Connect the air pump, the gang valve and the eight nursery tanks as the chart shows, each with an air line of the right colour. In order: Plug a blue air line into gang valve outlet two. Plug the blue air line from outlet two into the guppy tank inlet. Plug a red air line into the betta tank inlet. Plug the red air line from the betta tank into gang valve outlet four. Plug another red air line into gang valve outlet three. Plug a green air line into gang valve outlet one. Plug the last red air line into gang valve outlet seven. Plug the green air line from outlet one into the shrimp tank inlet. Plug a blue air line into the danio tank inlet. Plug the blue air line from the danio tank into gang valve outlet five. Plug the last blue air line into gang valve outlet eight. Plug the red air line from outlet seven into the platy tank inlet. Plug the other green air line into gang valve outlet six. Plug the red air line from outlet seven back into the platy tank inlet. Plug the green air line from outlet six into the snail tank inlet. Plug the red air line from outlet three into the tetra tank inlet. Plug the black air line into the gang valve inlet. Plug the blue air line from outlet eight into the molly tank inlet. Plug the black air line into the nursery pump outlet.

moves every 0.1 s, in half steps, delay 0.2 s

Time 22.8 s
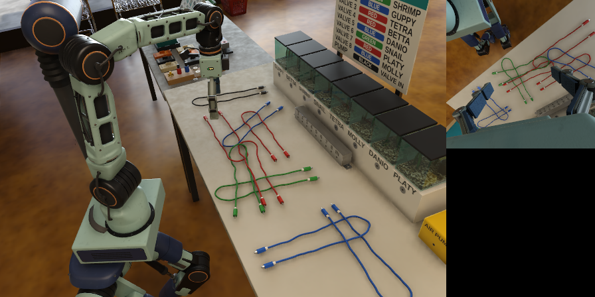C539 R477653499496600499505501600138e415579440

hold
B500501501
B500504502
B500507504
B500511506
B500515509
B500518511
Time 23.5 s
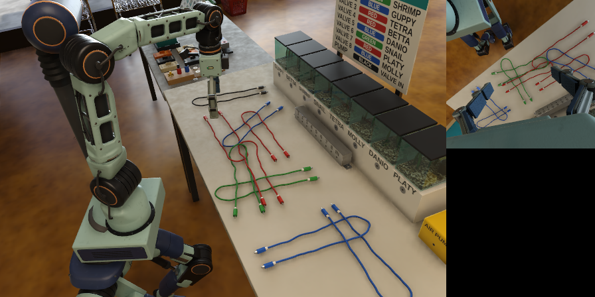C539 R477653501496600499505501600138e415579442

B501521513
B501524514
B500528516
B500530517
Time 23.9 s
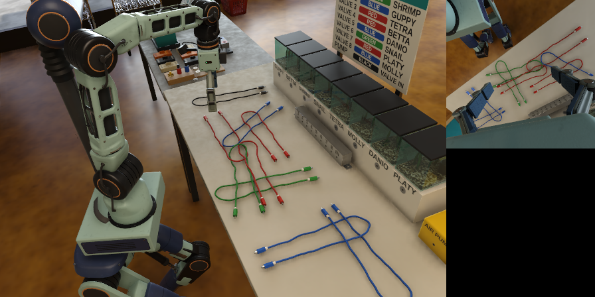C539 R475653511496600499502501600138e415579450

B500532519
B500533520
B500535521
B500537521
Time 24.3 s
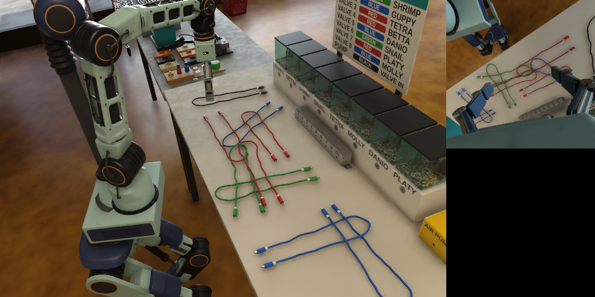C539 R472653527496600499496501600138e415579463

B500538522
B500538522
B500539523
B500539523
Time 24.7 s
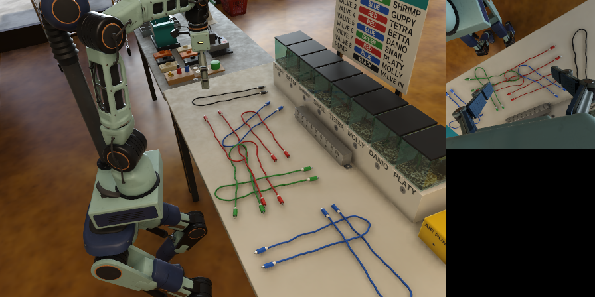C539 R466653548497600499490501599138e414579480

B500538523
B500537522
B500536521
B500535520
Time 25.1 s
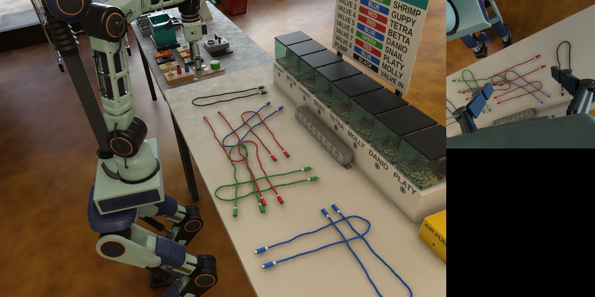C539 R458653569497600498483501599138e411579498

B500533519
B501530518
B501528517
B500526515
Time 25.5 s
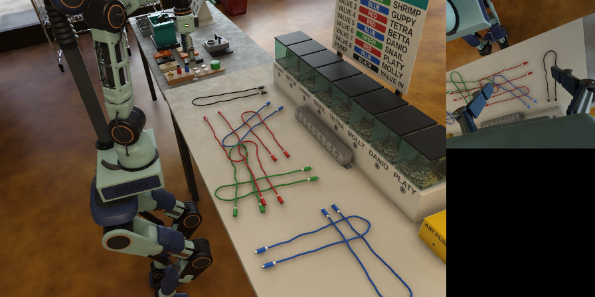C539 R450653588497600498477501597138e407579514

B500523514
B500519511
B500516509
B500513508
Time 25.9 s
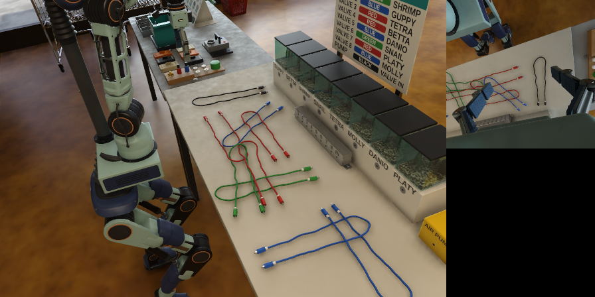C539 R444653602497600498472501596138e404579526

B500510506
B500506503
hold
hold
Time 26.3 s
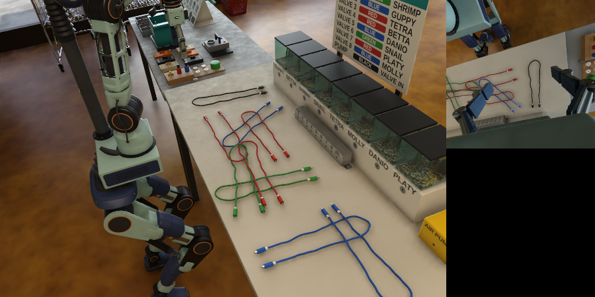C539 R440653609497600498470501595138e402579532

hold
hold
R503502500
R520510498500498500500
